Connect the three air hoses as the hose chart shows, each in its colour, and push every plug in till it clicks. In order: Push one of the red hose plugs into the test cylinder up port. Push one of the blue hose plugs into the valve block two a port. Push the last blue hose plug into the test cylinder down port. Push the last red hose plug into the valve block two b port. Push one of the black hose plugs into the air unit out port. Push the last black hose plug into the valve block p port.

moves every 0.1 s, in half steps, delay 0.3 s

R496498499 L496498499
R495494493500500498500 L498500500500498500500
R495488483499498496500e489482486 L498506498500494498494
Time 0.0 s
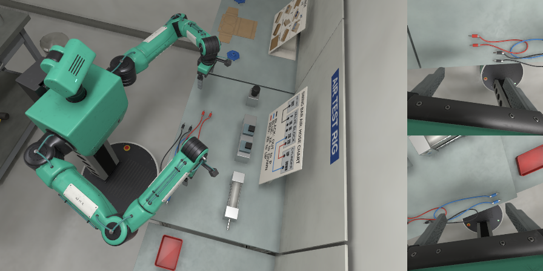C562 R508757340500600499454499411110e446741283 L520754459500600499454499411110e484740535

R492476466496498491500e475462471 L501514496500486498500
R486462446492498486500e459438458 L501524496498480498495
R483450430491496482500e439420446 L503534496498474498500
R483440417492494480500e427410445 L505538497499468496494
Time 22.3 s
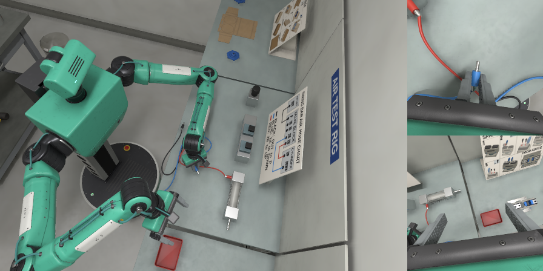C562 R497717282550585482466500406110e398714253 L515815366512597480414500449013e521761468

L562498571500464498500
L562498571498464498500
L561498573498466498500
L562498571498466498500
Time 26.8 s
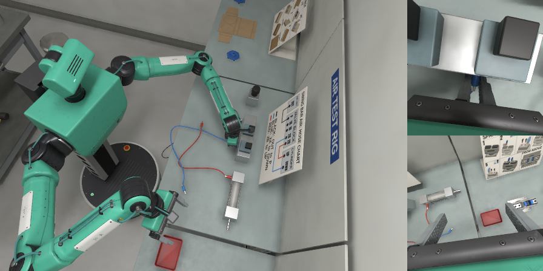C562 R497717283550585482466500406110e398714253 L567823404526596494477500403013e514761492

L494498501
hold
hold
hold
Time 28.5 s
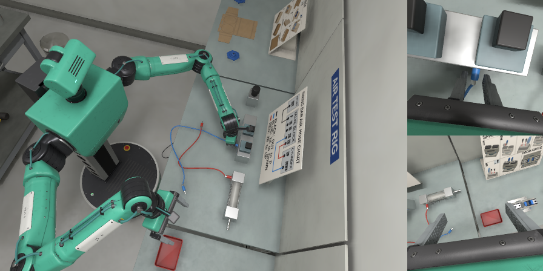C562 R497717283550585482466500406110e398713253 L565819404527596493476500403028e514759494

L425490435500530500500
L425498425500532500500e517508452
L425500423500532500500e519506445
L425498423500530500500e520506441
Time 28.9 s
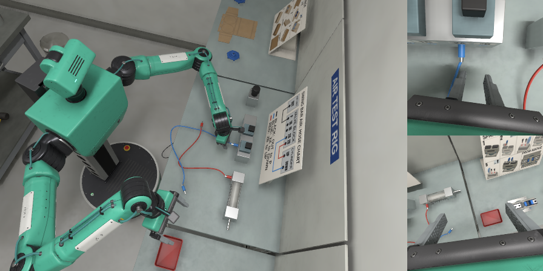C562 R497717283550585482466500406110e398713253 L552813398526596489460500408032e514757495

L425498425500530502504e518506436
L425498425500532502500
L425500423500532500500
L425502425500532500500
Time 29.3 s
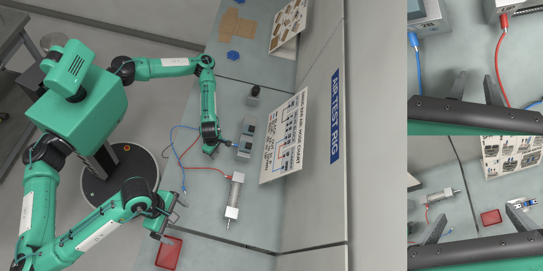C562 R497717282550585482466500406110e398713253 L538813383523596484443500418032e518758484

L425502425500530500500
L424506427498530500500e505510422
L426512429498530500500e502510425
L434518439500528500500
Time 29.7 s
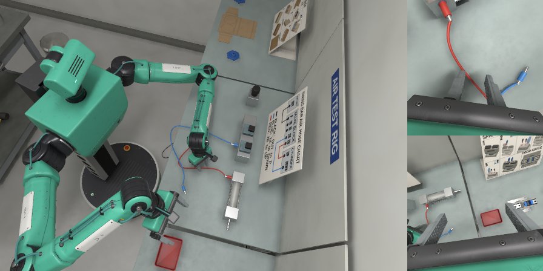C562 R497717282550585482466500406110e398713253 L520813365518596479423500436036e520761469

L444522451500524502500
L459518468498518502500
L475510481498510500500
L487504491
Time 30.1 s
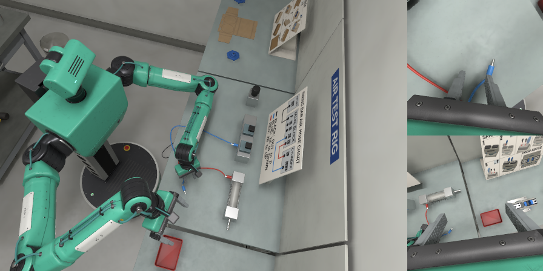C562 R497717282550585482466500406110e398714253 L505816349513596475411501454036e521763453

L494500499500502500500
hold
hold
hold
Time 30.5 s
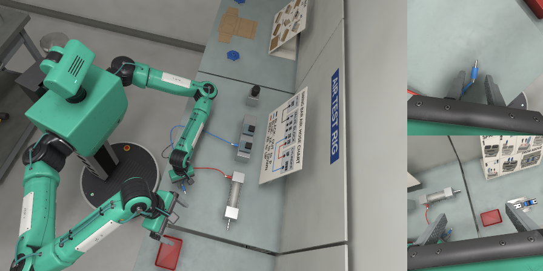C562 R497717282550585482466500406110e398713253 L499819344511596474407500462036e520766448

L500498502
L502498502
L501498504
hold
hold
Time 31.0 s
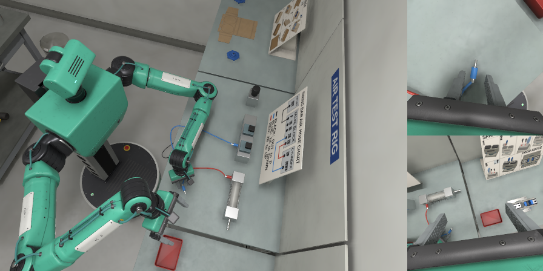C562 R497717282550585482466500406110e398714253 L499819344510596474407500463036e520766448

hold
L500508502500500500497
L498520502500500500493
L498532502
L498540502498500500500
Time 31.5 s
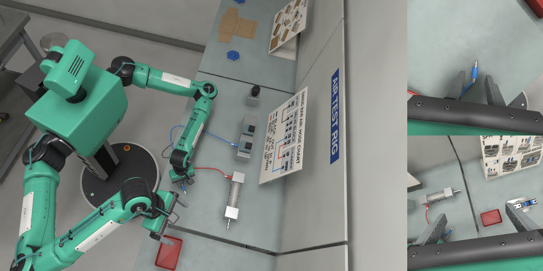C562 R497717282550585482466500406110e398714253 L499819344510596474407500463036e520766448

L498540500
L498534502e494516497
L498522502e498506498
L500512502
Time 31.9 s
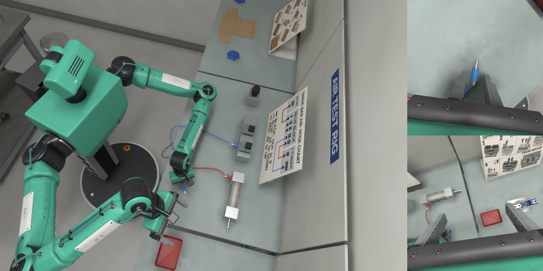C562 R497717282550585482466500406110e398714253 L499826344510596473407500463029e519769448

L500504502
hold
hold
L500502502500500500470
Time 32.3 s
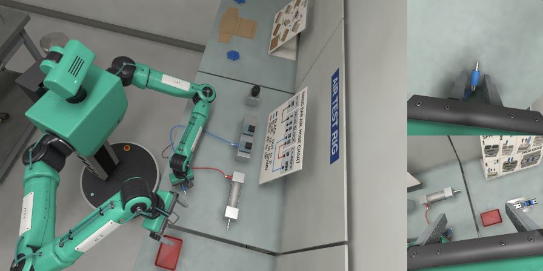C562 R497717282550585482466500406110e398714253 L499831344510596473407500463029e519771448

hold
hold
hold
hold
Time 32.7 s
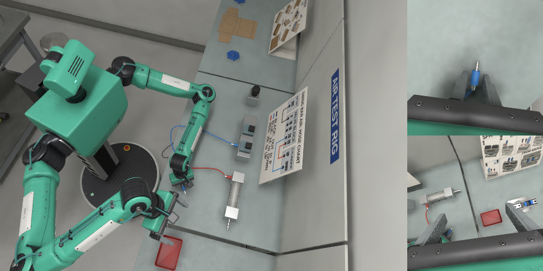C562 R497717282550585482466500406110e398714253 L499831344511596473407500463016e519771448

hold
L500494502
L500484502500498500500
L503466496500494500500
L507456493500490500500
L515452487500484500500
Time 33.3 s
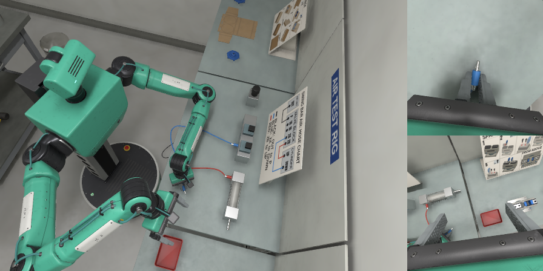C562 R497717282550585482466500406110e398714253 L499831344510596473407500463013e519771448

L522454482500478498500
L524458480500474498500
L524462480500474500500
L517470485498480500500
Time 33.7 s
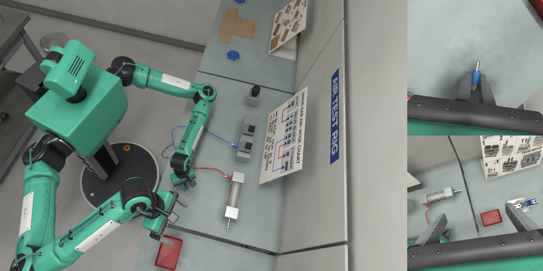C562 R497717282550585482466500406110e398714253 L501822342513596474411500454013e519768446

L510480492498486500500
L505488497
L502494500
hold
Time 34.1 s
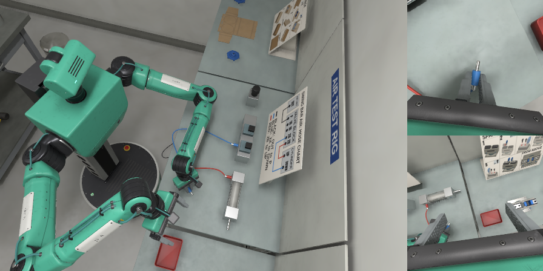C562 R497717282550585482466500406110e398714253 L506815337517596477420500440013e520765441

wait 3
L505498497500496500500
L512498490500490500500
L522498480500484500500e497492473
L532498471500478500500
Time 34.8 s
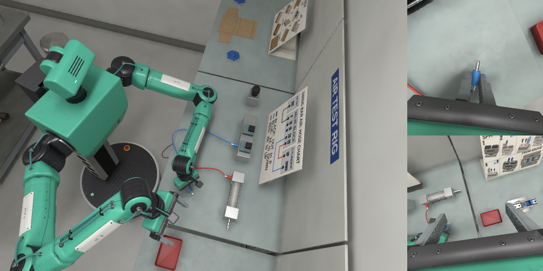C562 R497717282550585482466500406110e398714253 L506814337518596477421500439013e520764440

L542498463500470500500
L547498458500466500500
L549496456500464498500
L549496456500464498500
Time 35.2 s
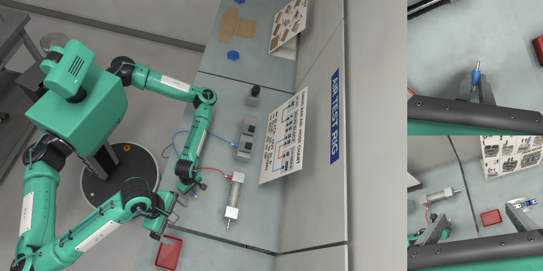C562 R497717282550585482466500406110e398714253 L511814333520596479429500430013e519763436

L549500458500466500500
L548504462500466500500
L544514470500468500500e479498449
L539522477498470498500e480500455
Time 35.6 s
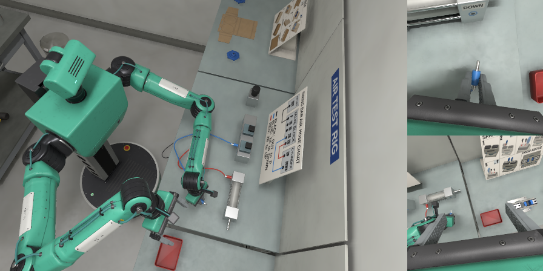C562 R497717282550585482466500406110e398714253 L521814324524596485446500416013e516763424

L533526488498478498500
L525524495500486500500
L518518499500492500500
L510508500
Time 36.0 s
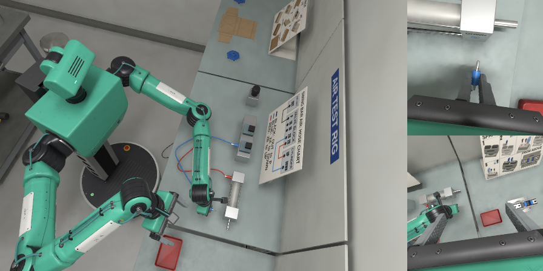C562 R497717282550585482466500406110e398713253 L531817316526596492469501405013e512763413

L504502501
hold
hold
hold
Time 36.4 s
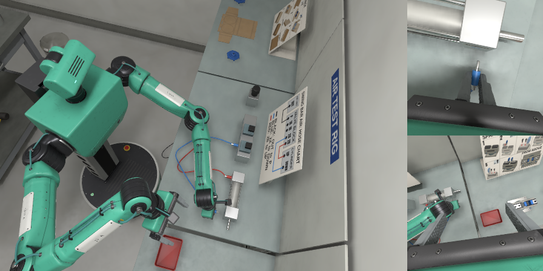C562 R497717282550585482466500406110e398713253 L536822314527596495478501402013e510765410

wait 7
L501498504
L505498505
L513498507
L517498507498498502500
L519498506
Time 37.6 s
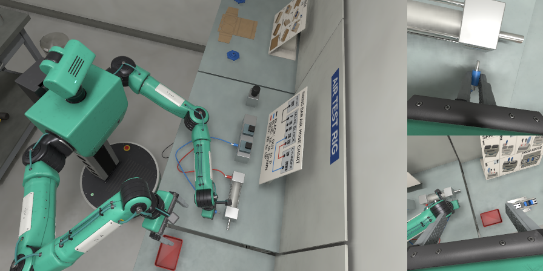C562 R497717282550585482466500406110e398713253 L536822314527596495478501402013e510765410

L522498504498500500500
L520496502
L518496499
L516498499
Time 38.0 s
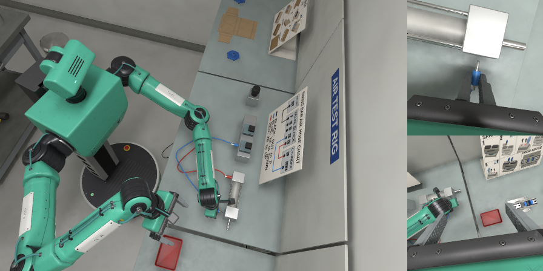C562 R497717282550585482466500406110e398713253 L540822315526596494479500402013e510765411

L518498499
L519498497
L521498498
L521498498
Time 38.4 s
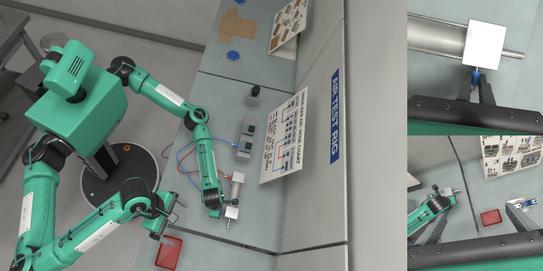C562 R497717282550585482466500406110e398713253 L544822314526596494478499402013e510764410

L516500499
hold
hold
hold
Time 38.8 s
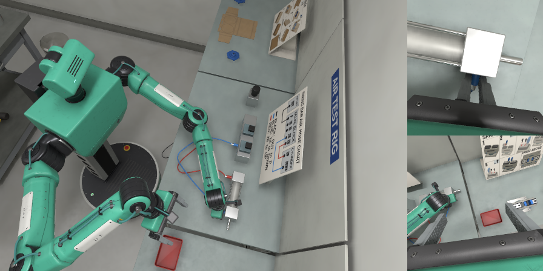C562 R496717282550585482466500406110e398713253 L546822314525597494478500402013e509764408

L508500502
L502500502
L497498504
L495498505
hold
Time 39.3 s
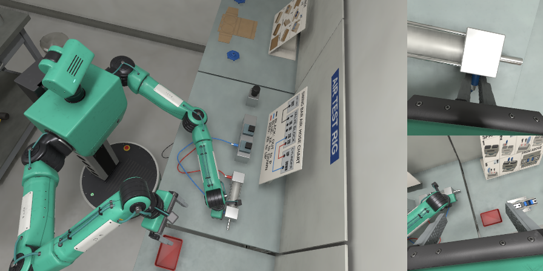C562 R497717282550585482466500406110e398714253 L546822314525597494478500402013e509764408

L495498505
hold
hold
L493498505502500500515
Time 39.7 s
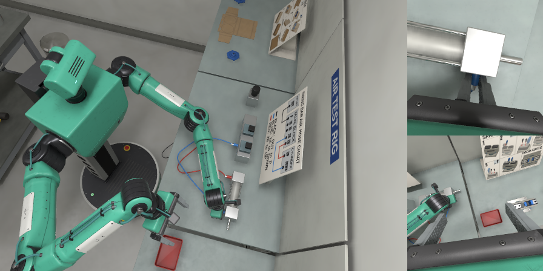C562 R497717282550585482466500406110e398713253 L546822314526596493478499402013e509764409

hold
L495498503
hold
hold
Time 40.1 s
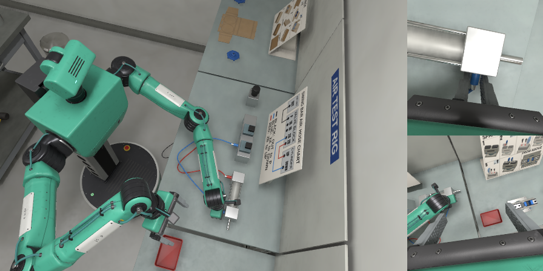C562 R497717282550585482466500406110e398713253 L545822314527596494478500403028e509764409

hold
hold
hold
hold
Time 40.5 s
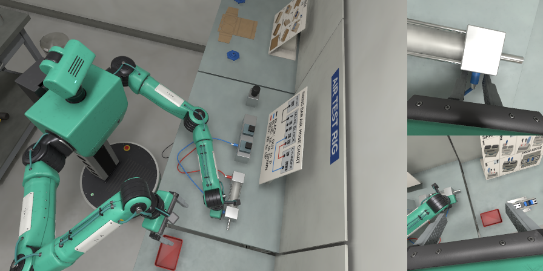C562 R497717282550585482466500406110e398713253 L545822314526596494478500402028e509764409

L495490503
L491480506500498500500
L481468513500492500500
L472462519498488502500e512486512
L466464538500480502500e517488530
L466472559500472502504e520498543
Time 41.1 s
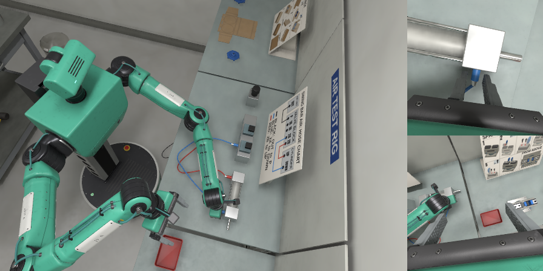C562 R497717282550585482466500406110e398713253 L544820315527596495479500402028e510764409

L473484578499468504500e523506559
L482494594501466504500e523512570
L487498601501464504500e520516575
L486500603499462504500e518516579
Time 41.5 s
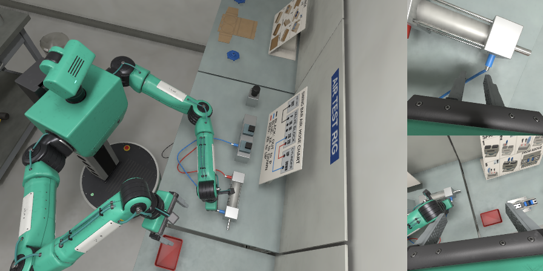C562 R497717282550585482466500406110e398713253 L537813324526596498496499400032e514761417

L488500604499462504500e515514582
L488500604499464504500
L488500604499464504500
L488500604499464504500
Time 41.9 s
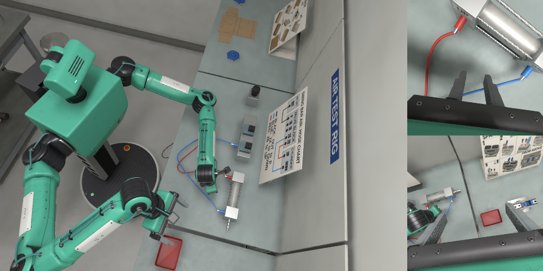C562 R497717282550585482466500406110e398713253 L534813345524597504523499403032e518764434

L486500603499464504500
L486500603499464504504e496504587
L488500604499462504500
L489500602499462504500
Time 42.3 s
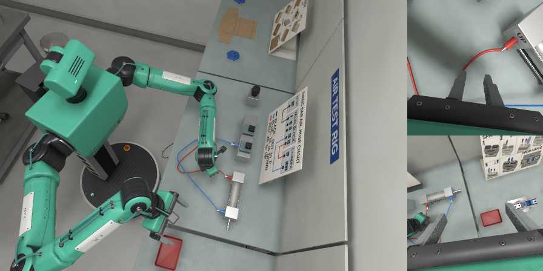C562 R497717282550585482466500406110e398714253 L532813366520598509547498412032e520767452

L487500601499464504500
L487498601499464504500
L487500599497464504500
L487502599498464502500
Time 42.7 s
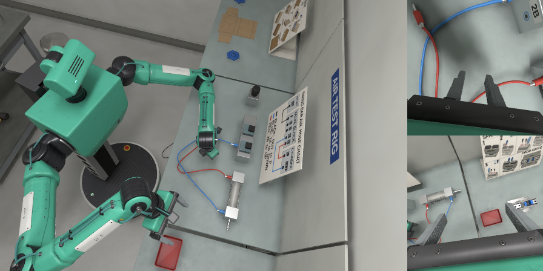C562 R497717282550585482466500406110e398713253 L530813388514598512569499428036e518769472

L486506597498464502503e467486587
L486512595498466502500
L486516583498468502496
L486518571500472502500
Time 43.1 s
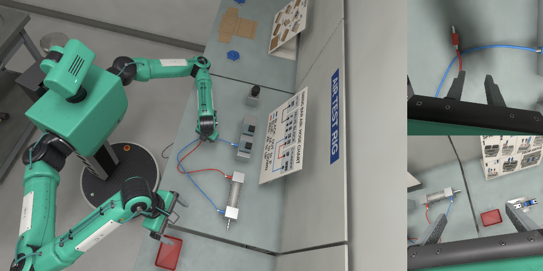C562 R497717283550585482466500406110e398713253 L527813409509599513586499449037e512769492

L491514549500480502500
L494510529500488500500
L495504513
hold
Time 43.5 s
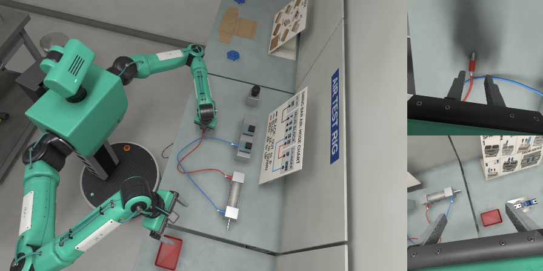C562 R497717283550585482466500406110e398714253 L525817426505599513595499470035e504766509

hold
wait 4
L498500498
hold
L498498500
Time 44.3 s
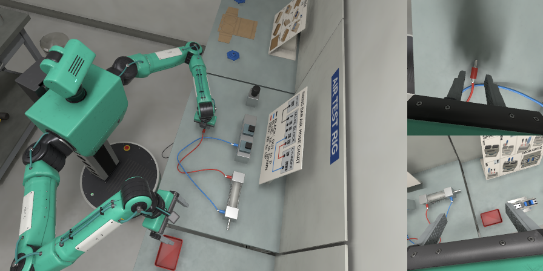C562 R497717283550585482466500406110e398714253 L524818429504599513596499473035e501765513

hold
L496502501500500500503
L496512499
L496526497500500500492
L497540495
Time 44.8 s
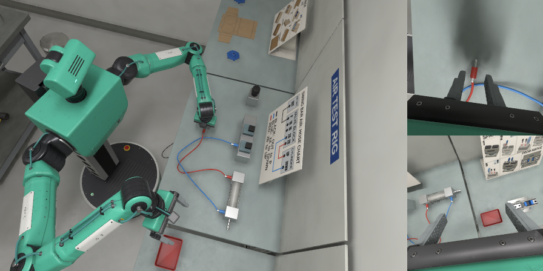C562 R497717283550585482466500406110e398714253 L524818429504599513596499473036e502765513

L495544495500500502494
L496542497
L498532500
L498520500
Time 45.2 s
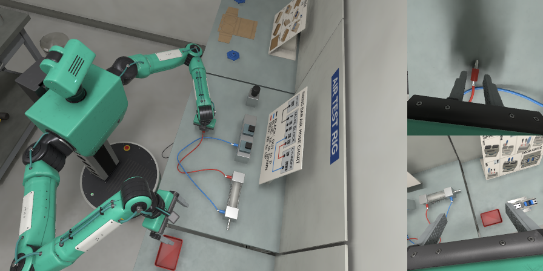C562 R497717283550585482466500406110e398714253 L524825428504599513596500473029e501767512

L496508499
hold
hold
hold
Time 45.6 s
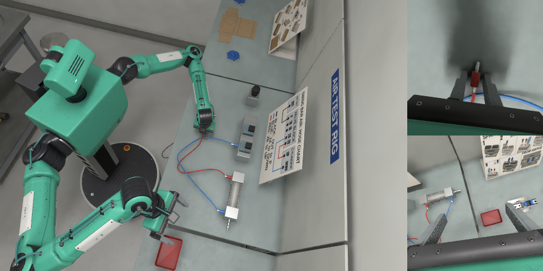C562 R497717283550585482466500406110e398714253 L524832427503599513596500473029e501770511

L500498500500500500471
hold
hold
hold
hold
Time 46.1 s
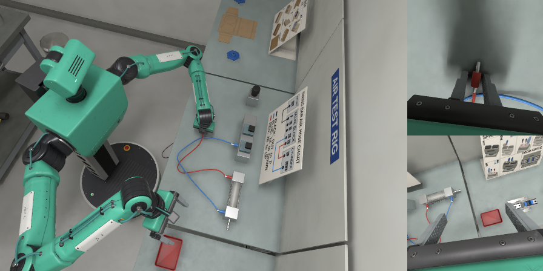C562 R497717283550585482466500406110e398714253 L524832427503599513596500473017e501770511

hold
L498490502
L498480500
L501468496500504500500
L506460491500510498500
L514456482502518498500e518488481
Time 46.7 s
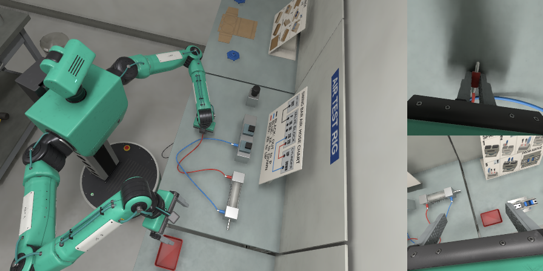C562 R497717283550585482466500406110e398714253 L524831427503599513596500473014e501770511

L517460477504524499500e524488472
L519464473502526498500
L519466475502524498500
L514474482502518498500
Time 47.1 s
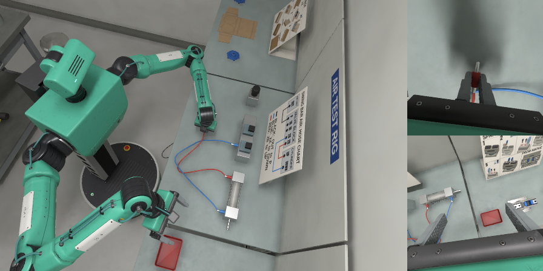C562 R497717283550585481466500406110e398714253 L526823425505599514593500464014e503768509

L508484489502512500500
L503490494500508500500
hold
hold
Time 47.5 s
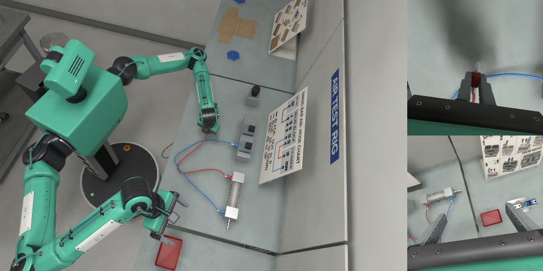C562 R497717283550585482466500406110e398714253 L530817420508599515587500451014e507766504

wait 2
L501500496500504500500
L503498493500508498500
L509498487502516498500
L514498482502524498500
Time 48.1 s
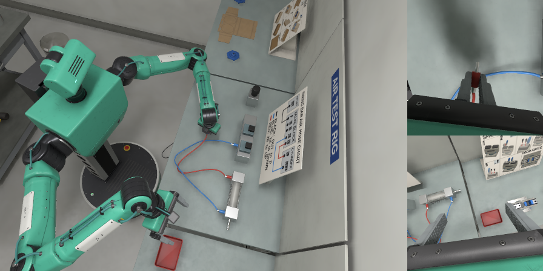C562 R497717283550585482466500406110e398714253 L530816420509599514585500447014e507766503

L517498475502530498500
L520498471503534496500
L522498472503536496500
L522498472503536496500
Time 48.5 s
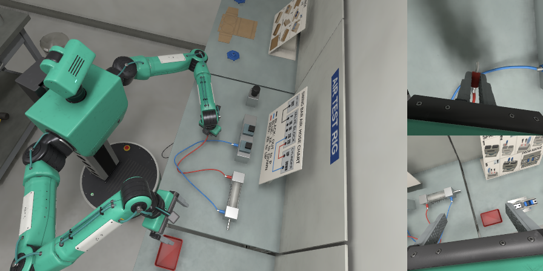C562 R497717283550585482466500406110e398714253 L533816417511598515579500438014e509766501

L522496472503536494500
L522496472501536494500e510494478
L522498470501538496500e510492480
L520498471501538496500e510494480
